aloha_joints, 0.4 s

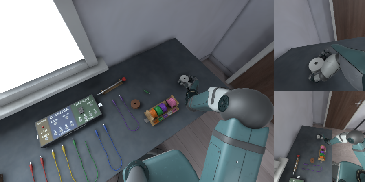R joints -55 55 107 -47 69, 403 556 22, -10 84 -54, 99 12 0, 68, tips 15 5 124, 21 88 125, 4 88 125. Torso joints 604. Base. Head 72 63. Camera -40 233 735, 14 43 -89, 95 -32 0
[-0.962, 0.964, 1.876, -0.822, 1.208, 0.71, 0.015, 0.005, 0.124, 0.021, 0.088, 0.125, 0.004, 0.088, 0.125, 0.604, 0.000, 0.000, 0.000, 1.250, 1.101]

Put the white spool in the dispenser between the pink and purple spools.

[-0.962, 0.963, 1.876, -0.822, 1.209, 0.41, 0.015, 0.021, 0.124, 0.021, 0.072, 0.125, 0.004, 0.073, 0.125, 0.604, 0.000, 0.000, 0.000, 1.249, 1.101]
